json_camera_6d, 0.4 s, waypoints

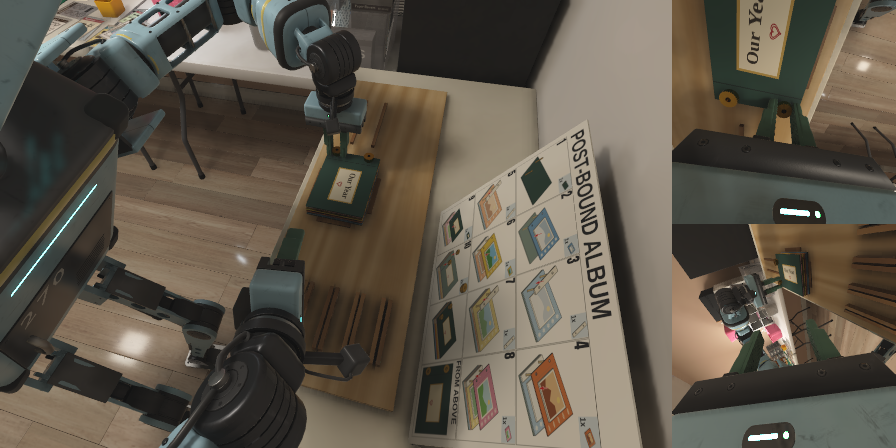R -53 46 481, 8 -51 86, -6 86 51, 60. L 2 -159 797, 3 57 82, -96 -22 18, 19. Camera 1436, -4 -58 -81
{"right": {"position": [-0.053, 0.046, 0.481], "rotation": [0.995, 0.092, -0.033, -0.063, 0.858, 0.510], "gripper": 0.060}, "left": {"position": [0.002, -0.159, 0.797], "rotation": [-0.280, 0.792, -0.543, -0.960, -0.216, 0.181], "gripper": 0.019}}

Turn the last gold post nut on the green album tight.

{"right": {"position": [-0.053, 0.046, 0.481], "rotation": [0.995, 0.093, -0.033, -0.063, 0.858, 0.510], "gripper": 0.060}, "left": {"position": [0.002, -0.159, 0.797], "rotation": [-0.928, 0.318, -0.194, -0.372, -0.758, 0.536], "gripper": 0.000}}
